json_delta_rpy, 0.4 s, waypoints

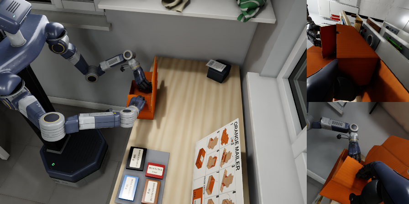R 590 -23 909, 0 35 -94, 0 94 35, 47, tips 16 24 125, 21 82 126, 4 89 125, -12 92 122, -27 92 108. L 593 224 821, 66 4 -75, -10 99 -3, 0, tips 15 -42 123, 22 -53 125, 4 -54 124, -13 -53 121, -27 -54 108. Base. Camera 854 -753 1872, -15 63 -76, 98 21 -1

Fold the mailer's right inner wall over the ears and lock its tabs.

{"right": {"position": {"x": 8.5, "y": 0.8, "z": -18.3}, "rotation": {"roll": -0.5, "pitch": 0.0, "yaw": 0.0}, "grip": 0.64, "thumb": {"thumb_x": -0.8, "thumb_y": -15.3, "thumb_z": -0.1}, "index": {"index_x": 0.1, "index_y": 5.9, "index_z": -1.3}, "middle": {"middle_x": 0.0, "middle_y": -3.1, "middle_z": 0.5}, "ring": {"ring_x": 0.0, "ring_y": -5.6, "ring_z": 0.0}, "little": {"little_x": -0.9, "little_y": -1.9, "little_z": 0.7}}, "left": {"position": {"x": -3.6, "y": 0.3, "z": -17.7}, "rotation": {"roll": 0.2, "pitch": 1.5, "yaw": -0.6}, "thumb": {"thumb_x": 3.8, "thumb_y": -31.1, "thumb_z": -17.0}, "index": {"index_x": -3.0, "index_y": 17.2, "index_z": -8.1}, "middle": {"middle_x": 0.4, "middle_y": 6.8, "middle_z": -3.5}, "ring": {"ring_x": 0.8, "ring_y": 2.4, "ring_z": -0.7}, "little": {"little_x": 0.1, "little_y": 0.5, "little_z": -0.2}}}
